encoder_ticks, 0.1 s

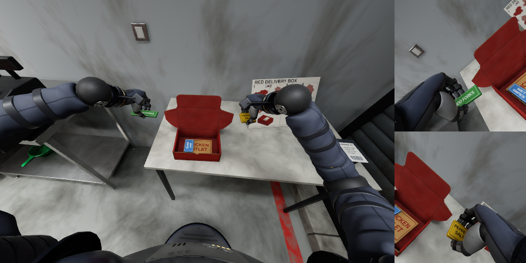R joints 47 36 -31 124 35 -97 39, 542 -170 283, 17 3 -99, 98 14 17, 40, tips 15 18 124, 21 73 125, 4 73 125, -12 73 122, -27 69 109. L joints 95 68 -91 123 56 -61 56, 542 250 284, 17 -2 -99, -98 14 -17, 25, tips 15 -26 124, 21 -66 125, 4 -66 125, -12 -63 121, -28 -63 109. Torso joints 737. Base. Camera 131 5 645, 66 4 -75, 6 -100 0
2578,2454,1691,3455,2445,943,2488,40,15,18,124,21,73,125,4,73,125,-12,73,122,-27,69,109,3127,2824,1012,3444,2687,1348,2681,25,15,-26,124,21,-66,125,4,-66,125,-12,-63,121,-28,-63,109,737,0,0,2048

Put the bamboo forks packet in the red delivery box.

2578,2453,1690,3449,2445,946,2486,26,15,33,122,21,65,124,4,69,124,-12,71,122,-27,69,109,3109,2804,1004,3426,2707,1396,2618,10,16,-39,121,21,-59,123,4,-62,124,-12,-63,121,-28,-63,109,737,0,0,2048
